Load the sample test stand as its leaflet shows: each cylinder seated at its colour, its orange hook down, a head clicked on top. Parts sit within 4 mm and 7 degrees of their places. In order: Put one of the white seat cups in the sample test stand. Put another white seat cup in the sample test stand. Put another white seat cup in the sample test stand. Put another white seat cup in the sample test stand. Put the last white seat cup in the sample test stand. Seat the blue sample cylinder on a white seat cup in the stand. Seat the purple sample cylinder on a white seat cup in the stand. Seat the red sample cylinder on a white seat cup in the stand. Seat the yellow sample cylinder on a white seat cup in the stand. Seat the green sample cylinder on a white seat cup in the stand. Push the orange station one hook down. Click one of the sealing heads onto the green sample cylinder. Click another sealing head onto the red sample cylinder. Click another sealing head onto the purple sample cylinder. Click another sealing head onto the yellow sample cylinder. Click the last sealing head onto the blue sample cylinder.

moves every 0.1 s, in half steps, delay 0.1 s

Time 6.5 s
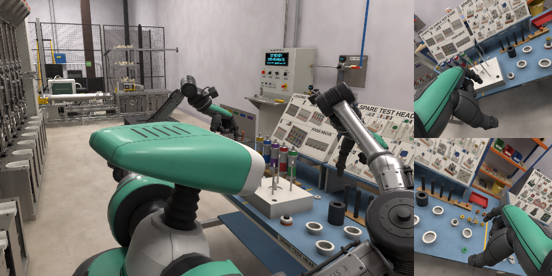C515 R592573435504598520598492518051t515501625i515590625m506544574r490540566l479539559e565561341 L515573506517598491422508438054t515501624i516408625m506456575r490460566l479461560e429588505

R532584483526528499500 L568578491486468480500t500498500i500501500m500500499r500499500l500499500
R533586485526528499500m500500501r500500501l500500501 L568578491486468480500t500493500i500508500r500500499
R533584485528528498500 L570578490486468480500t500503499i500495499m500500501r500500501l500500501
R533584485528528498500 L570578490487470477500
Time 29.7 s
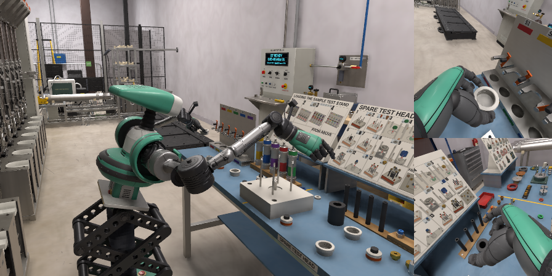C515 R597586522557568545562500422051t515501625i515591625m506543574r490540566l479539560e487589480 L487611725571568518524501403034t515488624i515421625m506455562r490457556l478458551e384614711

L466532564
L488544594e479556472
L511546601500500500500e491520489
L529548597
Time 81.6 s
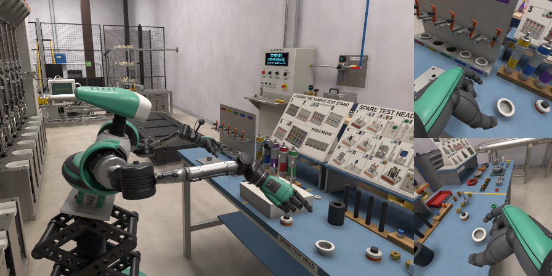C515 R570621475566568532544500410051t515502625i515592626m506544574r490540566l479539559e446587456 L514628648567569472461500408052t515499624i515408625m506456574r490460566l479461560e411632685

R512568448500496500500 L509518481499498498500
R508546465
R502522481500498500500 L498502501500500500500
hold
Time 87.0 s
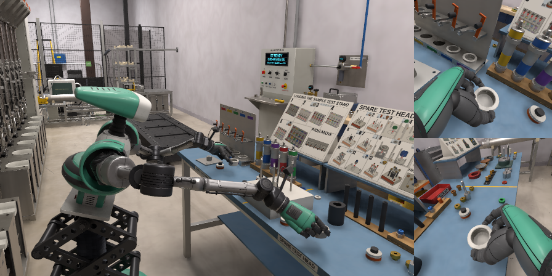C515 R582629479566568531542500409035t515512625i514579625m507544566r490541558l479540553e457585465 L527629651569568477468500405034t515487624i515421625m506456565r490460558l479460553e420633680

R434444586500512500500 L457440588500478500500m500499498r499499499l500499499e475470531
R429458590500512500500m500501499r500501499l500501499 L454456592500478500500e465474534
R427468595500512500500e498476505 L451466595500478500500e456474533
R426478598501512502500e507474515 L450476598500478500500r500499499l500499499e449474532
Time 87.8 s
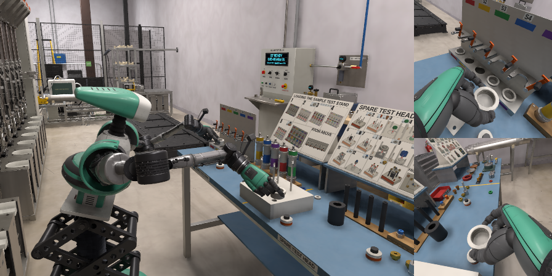C515 R553616515571568519526500403035t515512625i514579625m506545563r490542556l478541551e458576469 L509615688573568498497500400034t515487624i515421625m506455563r490458556l478458551e403623692

R427490600501512502500 L491496519500496500500
R425490600501512502500 L496498506
R424492599501512502500
R424492599501512502500e532466580
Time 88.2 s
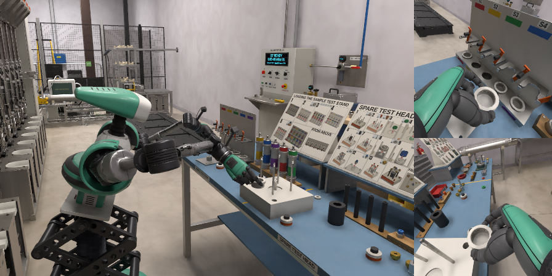C515 R537613536572568512517500401035t515512625i514579625m506545563r490542556l478541551e465571480 L507614692573568500500500400034t515487624i515421625m506455563r490458556l478458551e402622693

R426492598501512502500e524450595
R433490588500510500500e510442590
R446494569500508500500e501450579
R465496545e496464554
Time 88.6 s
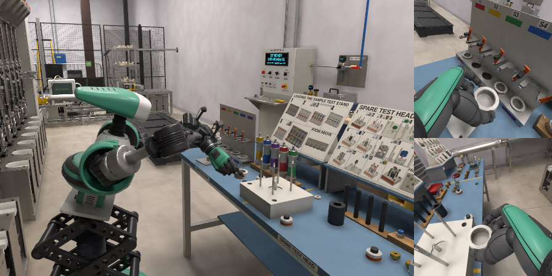C515 R525612552573568507510500401035t515512625i514579625m506545563r490542556l478541551e467561497 L507614692573568500500500400034t515487624i515421625m506455563r490458556l478458551e402622693

R485498520501502502500
hold
hold
hold
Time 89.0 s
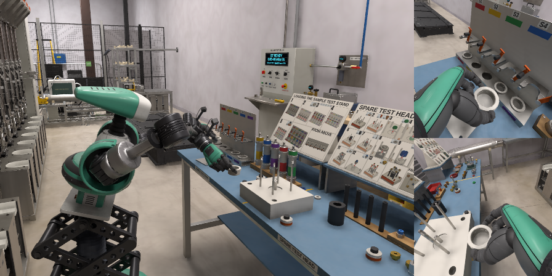C515 R522611555573568506509500400035t515512625i514579625m506545563r490542556l478541551e467559500 L507614692573568500500500400034t515487624i515421625m506455563r490458556l478458551e402622693

hold
B501506505
B502515513
B503527523
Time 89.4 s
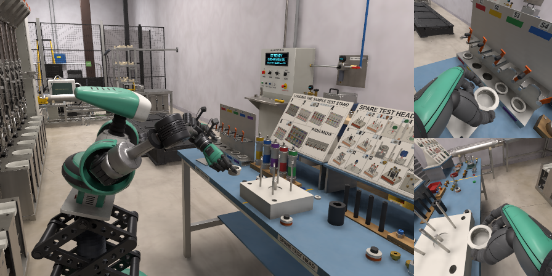C515 R522612559573568508510501401035t515512625i514579625m506545563r490542556l478541551e468559504 L506613695573568502502501400034t515488624i515421625m506455563r490458556l478458551e400622696

B504538532
Lt502483498i501517497r500499500 B504549541
B505556548
B505562554
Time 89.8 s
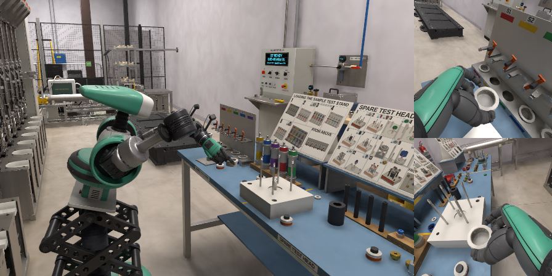C515 R520612594572568516521500402035t515512625i514579625m506545563r490542556l478541551e472559533 L489614727572568509512500401034t516488624i515421625m506455563r490457556l478458551e384622716

B505567558
B505571560
B505571560
B505569559
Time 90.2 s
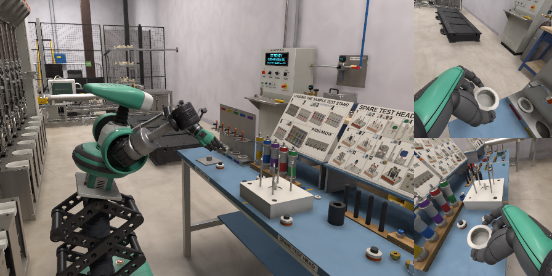C515 R508612652568568528538500408035t515512625i514579625m506545563r490542556l478541551e473559577 L453614777570568522530500405034t516488624i515421625m506455563r490457556l478458551e356622743

B505566556
B505560551
B505552545
B504543537
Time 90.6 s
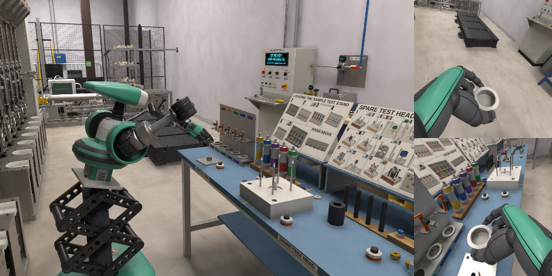C515 R494612689564568536550500413035t515512625i514579625m506545563r490542556l478541551e467559615 L424615807567568530542500409034t516488624i515421625m506455563r490457556l478458551e327622763

B504533528
B502521518
hold
hold
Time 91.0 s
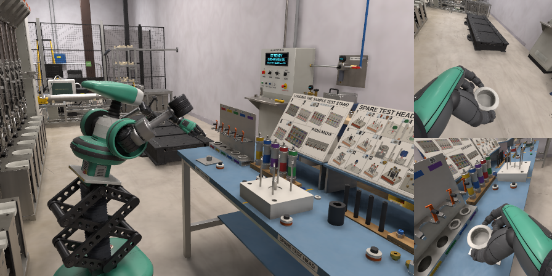C515 R486611705562568540554500416035t515512625i514579625m506545563r490542556l478541551e464559630 L409615819565568534547500412034t516488624i515421625m506455563r490457556l478458551e315622769

R503500492
Lt500483498
Rt500518498r499501499
hold
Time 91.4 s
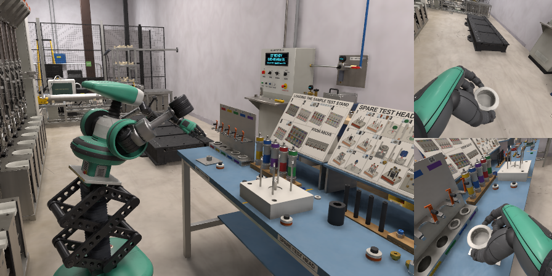C515 R487612704561568540554500416035t515512625i514579625m506545563r490542556l478541551e464559630 L410614818565568534547500412034t515488624i515421625m506455563r490457556l478458551e316622769

hold
hold
R515508509
R532520523
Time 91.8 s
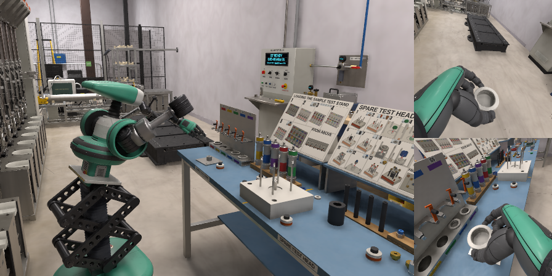C515 R487612705561568540554500416035t514512625i514579625m506545563r490543556l478541551e464559630 L410614818565568534547500412034t515488624i515421625m506455563r490457556l478458551e316622769

R552534536
R562544544500498500500
R567552546
R567556546
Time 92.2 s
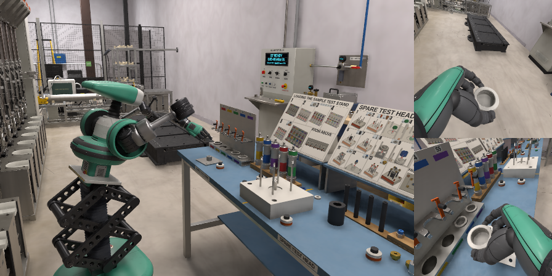C515 R499621713561568540555500416035t514512625i514579625m506545563r490543556l478541551e465565636 L410614818565568534547500412034t515488624i515421625m506455563r490457556l478458551e316622769

R565558545
R559558541502498499500
R545550532
R532536523
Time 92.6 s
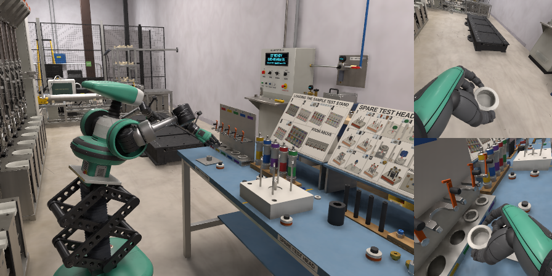C515 R512633722561568540555500417035t514512625i514579625m506545563r490543556l478541551e466574644 L410614818564568534547500412034t515488624i515421625m506455563r490457556l478458551e316622769

R517518512
hold
hold
hold
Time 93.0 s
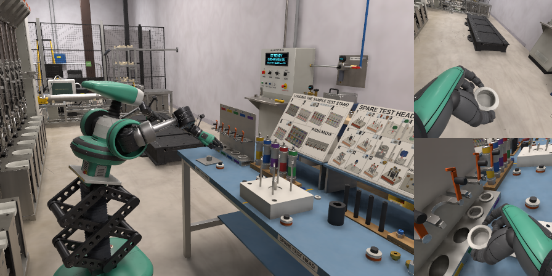C515 R513635723561568541555500417035t514512625i514579625m506545563r490543556l478541551e466575646 L410614818565568534547500412034t515488624i515421625m506455563r490457556l478458551e316622769

hold
hold
hold
R498498501
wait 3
R517504508504500494500
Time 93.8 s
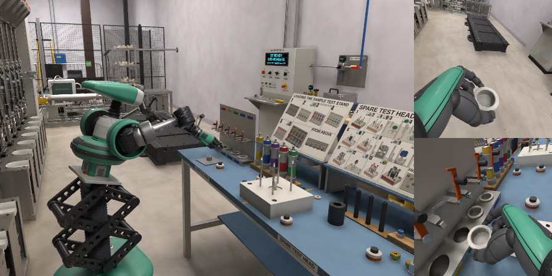C515 R513635723561568541555500417035t514512625i514579625m506545563r490543556l478541551e466575646 L410614818565568534547500412034t515488624i515421625m506455563r490457556l478458551e316622769

R538508516505500487500
R557512524508500483500
R564510530508500483500
R561506527506500489500e497542523
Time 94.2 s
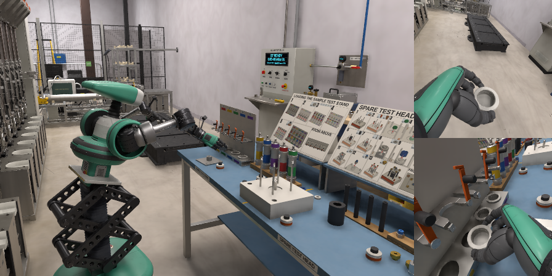C515 R525637728568559544555498417035t514512625i514579625m506545563r490543556l478541551e465580651 L410614818565568534547500412034t515488624i515421625m506455563r490457556l478458551e316622769

R547502520503500492500e501542513
R527502510t502517498i502484498e504534505
R510504502e504522500
R502502499
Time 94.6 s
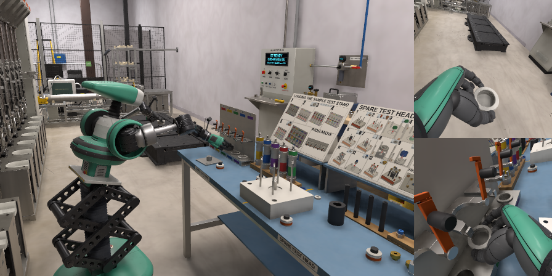C515 R530637730569558544555498417035t515512625i515579625m506545563r490543556l478541551e465587653 L410614818565568534547500412034t515488624i515421625m506455563r490457556l478458551e316622769

R499506498 Lt499483498
R498508501
R500506500
R495504498
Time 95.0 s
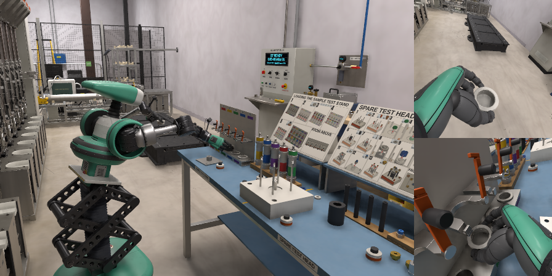C515 R530639730569557544555498417035t515512625i515579625m506545563r490543556l478541551e465588653 L410614818565568534547500412034t513488624i515421625m506455563r490457556l478458551e316622769

R494500496
R495500498497500508500 Lt502483498
R502500499493500514500
R505502502493500519500
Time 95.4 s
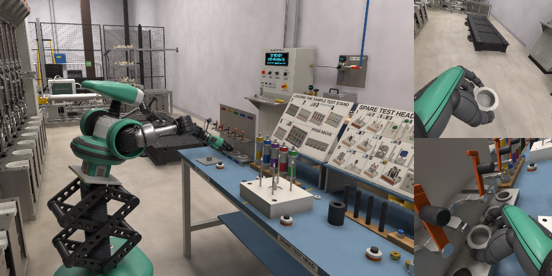C515 R529639730566561543555499417035t515512625i515579625m506545563r490543556l478541551e466588652 L410614818565568534547500412034t514488624i515421625m506455563r490457556l478458551e316622769

R505506502492500517500
R503508501494500511500
R503510501
R502506499
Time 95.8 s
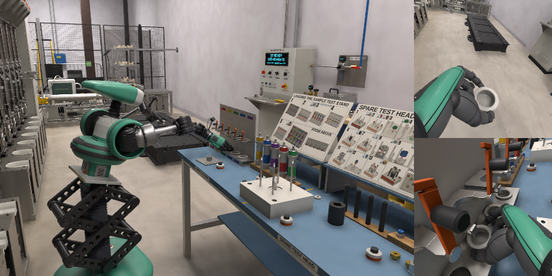C515 R530641730561568540555500417035t515512625i515579625m506545563r490543556l478541551e465589654 L410614818565568534547500412034t514488624i515421625m506455563r490457556l478458551e316622769

hold
hold
Lt503483498
R500500500
Rt500509499i501492499
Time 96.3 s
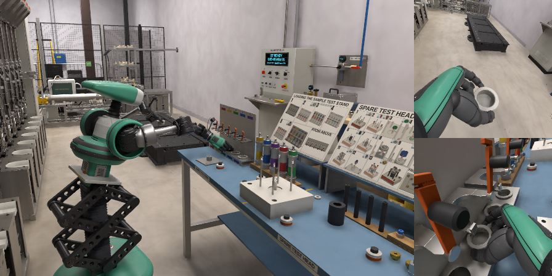C515 R530642730561568540555500417035t515512625i515579625m506545563r490543556l478541551e465589654 L410614818565568534547500412034t515488624i515421625m506455563r490457556l478458551e316622769

R500502500t501500500i500499500
Rt500499500i500501500
Rt500499500i500502500
R491494495t500499500i500503500
